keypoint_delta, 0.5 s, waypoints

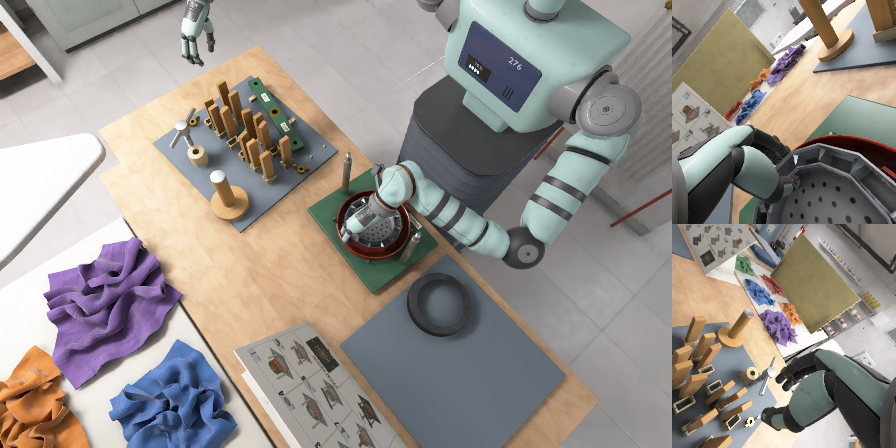R -275 695 716, 0 100 0, -50 0 -86, 32, tips 13 17 105, 20 62 106, 5 62 105. L 75 908 364, -5 100 -4, 80 6 59, 14, tips 13 -27 103, 21 -53 105, 5 -54 105. Base. Camera 952, 3 92 40, 100 -4 0

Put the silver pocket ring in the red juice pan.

R499500499497501496502501504t500500500i500500500m500500500 L503501501490500493512501508t504476490i496518493m499512495 B500500500
